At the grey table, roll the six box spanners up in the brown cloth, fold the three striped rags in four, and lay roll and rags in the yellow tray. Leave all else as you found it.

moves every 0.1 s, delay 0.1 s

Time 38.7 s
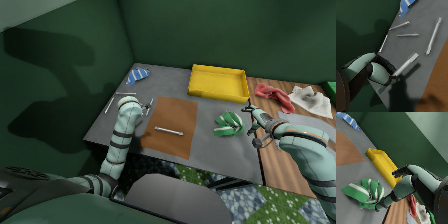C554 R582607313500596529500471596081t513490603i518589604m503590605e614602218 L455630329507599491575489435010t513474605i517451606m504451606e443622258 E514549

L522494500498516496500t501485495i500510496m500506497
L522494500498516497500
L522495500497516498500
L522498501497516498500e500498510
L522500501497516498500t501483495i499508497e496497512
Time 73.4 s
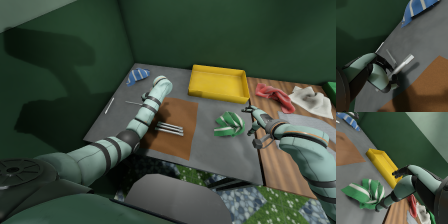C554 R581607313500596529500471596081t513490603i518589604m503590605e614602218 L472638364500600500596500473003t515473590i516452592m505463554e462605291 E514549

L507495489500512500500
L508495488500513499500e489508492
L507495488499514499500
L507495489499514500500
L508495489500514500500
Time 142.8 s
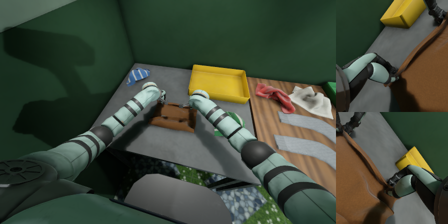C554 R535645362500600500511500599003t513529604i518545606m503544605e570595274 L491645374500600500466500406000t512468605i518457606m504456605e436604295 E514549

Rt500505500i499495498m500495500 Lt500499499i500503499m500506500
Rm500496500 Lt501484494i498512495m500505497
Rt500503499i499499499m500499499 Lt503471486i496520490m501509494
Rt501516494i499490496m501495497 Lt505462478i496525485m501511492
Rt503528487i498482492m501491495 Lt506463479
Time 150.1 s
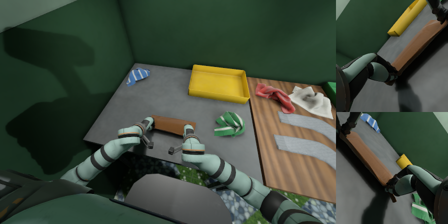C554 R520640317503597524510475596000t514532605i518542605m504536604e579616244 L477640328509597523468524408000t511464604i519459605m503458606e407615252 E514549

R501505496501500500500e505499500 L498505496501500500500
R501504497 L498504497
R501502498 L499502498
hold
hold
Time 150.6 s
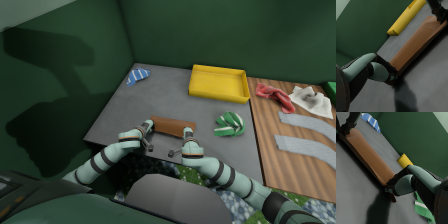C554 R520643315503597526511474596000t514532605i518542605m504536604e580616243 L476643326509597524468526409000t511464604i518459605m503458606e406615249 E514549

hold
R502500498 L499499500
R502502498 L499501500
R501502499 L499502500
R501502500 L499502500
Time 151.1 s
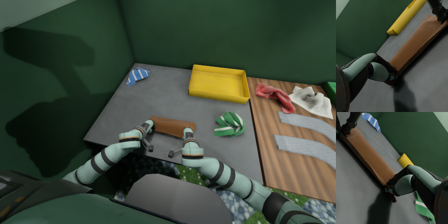C554 R522643313503597526511474596000t514532605i518542605m504536604e582615241 L479643325509597524468526409000t511464604i518459605m503458606e408614248 E514549

R502502501 L499501501
R503501503 L500500503
R503499504 L500499505e499499507
R502499504 L500499506e499498508
R502499505 L500499505
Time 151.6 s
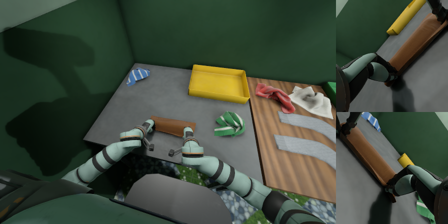C554 R520645317502597526511474596000t514532605i518542605m504536604e581616244 L477645328509597524468526409000t511464604i518459605m503458606e406615251 E514549

R503499505 L500499504
R503499503 L500499504
R502499502
R502499501 L499498501
hold
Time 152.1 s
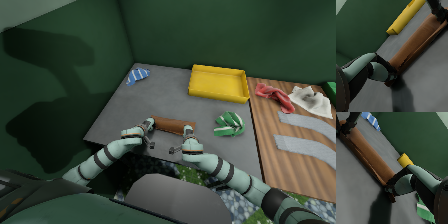C554 R521645319503597526511474596000t514532605i518542605m504536604e581615246 L477645330509597524468526409000t511464604i518459605m503458606e407615253 E514549

hold
R502499500499500500500 L499499501499500501500
R502499502498500500500 L499499503498500501500
R502499503496500500500 L500499504497500502500
R502499504495500500500 L500498505496500502500
R503498504496500500500 L500498504496499502500
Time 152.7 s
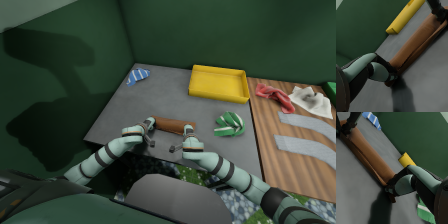C554 R521645320502598522511478597000t514532605i518542605m504536604e580615247 L478645331508597521467522408000t511464604i518459605m503458606e408615255 E514549

R503498503497500500500 L500499503497499502500
L499499501498500501500
L499499500
hold
hold
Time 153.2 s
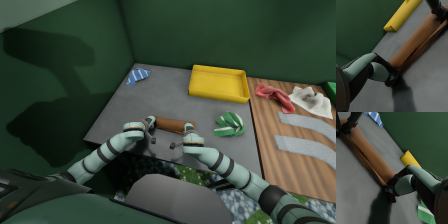C554 R521645321502598517511482598000t514532605i518542605m504536604e579615248 L478645332506599516467517407000t511464604i518459605m503458606e409615258 E514549

Rm501491494
Rt502525488i498484492m500497497 Lt505476487i497516491m501507495
Rt500507496i499500498m500509500 Lt503496496i499499498m500496498
Rt499494500i500512500m500514501 Lt502510500i500488501m500489500
Rt499491500i500515500m500515501 Lt502513501i500485501m499488500
Rt499489501i500513499m501514501 Lt502514502i499487500
Rt500494501i500509500m500507501 L500498499t500507501i499491499m500496500
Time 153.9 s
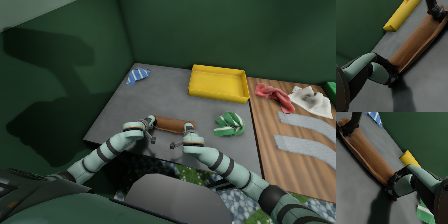C554 R522645321502598517511482598007t513529604i518550605m503548604e580615248 L478645332506599516467517407008t512470604i518450606m504449605e409615258 E514549

R500499499
Rt501500500 Lt500503500m500501500
Ri500501500 Li499499500
Ri500499500
Rt500504500i500500499m500499500 Li500501500
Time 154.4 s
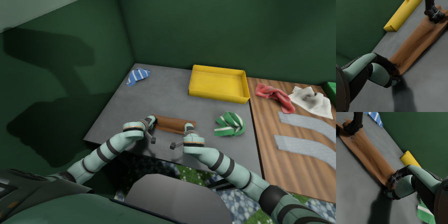C554 R522645321502598517511482598020t513524604i518558605m503555605e580615248 L478645332506599516467517407020t513476604i517442605m503445605e409615258 E514549

Rt501509498i500496499m500497499 Li500501501
Rt501514496i500493499m500495498 Lt499502501i501502501
R500498499499500500500t501512496 Li501503501
R500498498498500501500t500505498 L500499498498500501500
R499498497496500501500t500499501i500500501m500500501 L499499496496500502500
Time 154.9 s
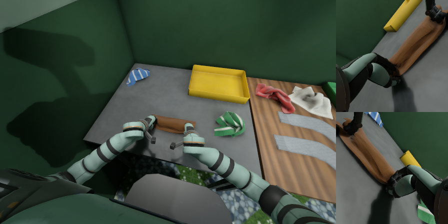C554 R522645321502599517511483598003t514536601i518552604m503551604e579615248 L478645332506599516467517407019t513476604i517444606m503446605e409615258 E514549

R499499495493500501500t499495502i500502501 L499499495493500502500
R499498493491500501500t499495502i500503501e495500503 L499498494491500503500
R499498493490500501500 L499498493491500504500
R498498492491500501500t500497501 L499498491491500503500t500499500
R498498490492500501500i500501500 L498498490493500502500
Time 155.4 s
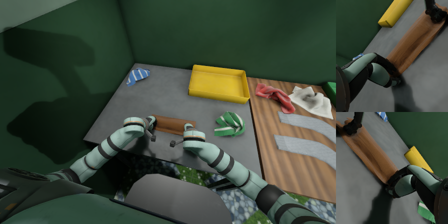C554 R523644316500600503511497599007t513533603i518554605m503551605e579614246 L479644328501600503467503406020t512478605i518445606m503446605e413615260 E514549

R498498489495500500500t500498501i500501500 L498498489495500502500
R497499488497500500500t500498501 L497498488
R497499487498500500500t500493501m500504500 L497499488498500501500
R497499487499500500500 L497499487
R497499487499500500500 L498498487
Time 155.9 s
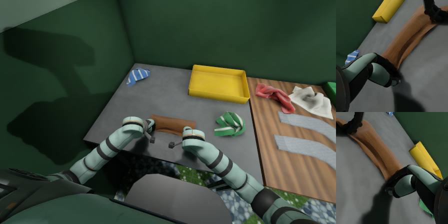C554 R522644310499600494511506599012t513529604i518555605m503552605e576616243 L478644321498600493467493406019t512477605i518445606m503446605e414615258 E514549

R498499487499500500500 L498499487499500500500
R498498488499500500500e499503495 L497498488
R498497488499500500500e499502495 L497496488499500501500e495499495
R497494489 L498494489
R498492490 L498492490
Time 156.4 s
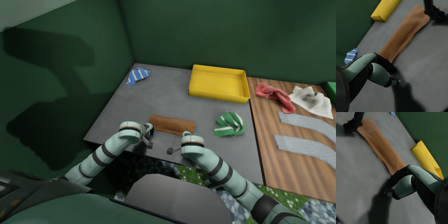C554 R518644305499600492511508599018t513524604i518555605m503555605e572619241 L473644316497600492467491406019t512477605i518445606m503446605e409616254 E514549

R499489491 L498489491501500500500
R499485494501500500500 L499485494
R499483497502500500500 L500483497501500499500
R500482499502500500500 L501482499502500499500
R501485500 L501485500
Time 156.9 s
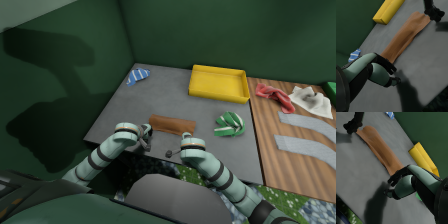C554 R517638302499600493511507599018t513524604i518555605m503555605e569620239 L473638313498600493467493406019t512477605i518445606m503446605e409616253 E514549

R501489499501500499500 L500489500501500500500
R500493499 L500493499
Re501499503
L501498499
hold
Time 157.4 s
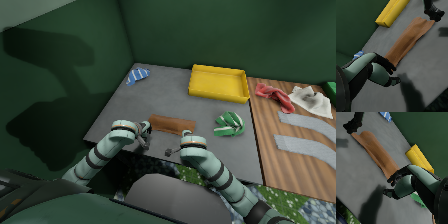C554 R517633302500600495511505599018t513524604i518555605m503555605e567620239 L473634313498600495467495406019t512477605i518445606m503446605e410616254 E514549

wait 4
L501499499
hold
hold
R501500504499501501500 L502499503499500500500
R502501509497501501500 L503501508497500501500
R502504515495501501500 L505504514495499502500
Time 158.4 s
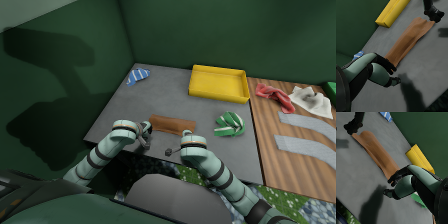C554 R517634303499600494511506599018t513524604i518555605m503555605e567620240 L473634314498600494467494406019t512477605i518445606m503446605e411616255 E514549

R502506520493502501500e499493521 L507506518493498503500
R502506522492502501500e503489527 L508505520493498503500
R503505522493502501500e506487528 L507505520493499502500
R503505518494502501500e509486525 L506505516494499502500
R502506514495501501500e510487521 L505505512496499502500
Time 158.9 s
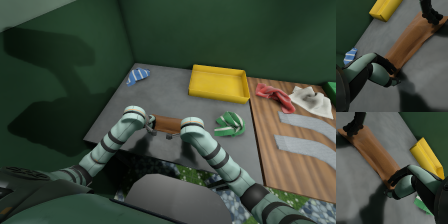C554 R520636312497598481515519597018t513524604i518555605m503555605e569615249 L479636322494598481469480407019t512477605i518445606m503446605e422617264 E514549

R501506507e510490514 L503505506498499501500
R501505502e509494508 L501506501
R501505500e506497503 L500506499
R501506499500501500500e503499501 L500506499
R500506499 L501506500
